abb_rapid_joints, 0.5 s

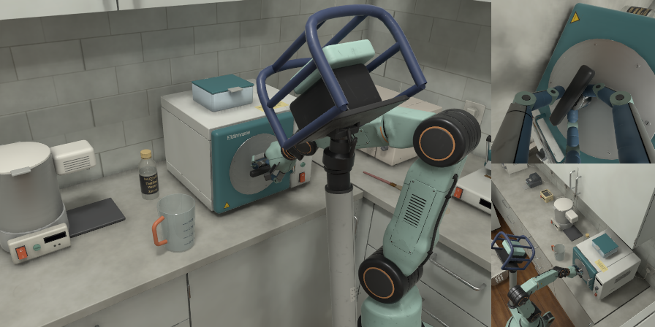R joints -11 -25 127 -24 21 28, 428 48 159, 73 2 -69, 69 0 73, 34, tips 0 -23 146, 23 12 146, -23 12 146. Torso joints 122. Camera -496 749 794, 73 -50 -47, -56 -83 1
MoveAbsJ [-11.0,-24.5,127.2,-23.8,20.9,28.1], vmax, fine, tool0;
g_MoveTo 33.8;
Set_thumb [0.0,-23.2,146.3];
Set_index [22.9,12.2,146.3];
Set_middle [-22.6,12.1,145.7];
Set_torso [121.9];

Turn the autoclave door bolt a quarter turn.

MoveAbsJ [1.6,-24.1,128.3,40.2,21.6,-26.7], vmax, fine, tool0;
g_MoveTo 18.8;
Set_thumb [0.0,-9.9,140.7];
Set_index [3.7,4.8,138.4];
Set_middle [-5.1,3.7,138.3];
